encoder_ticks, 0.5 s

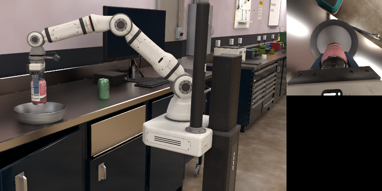R joints -37 42 64 0 73 2, 587 402 1135, 0 0 -100, -58 82 0, 66. Torso joints 589. Camera -617 1513 1453, 50 -84 -21, -86 -51 3
1623,2531,2781,2048,2882,2073,66,589

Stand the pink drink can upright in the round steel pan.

1623,2539,2830,2048,2824,2073,58,589
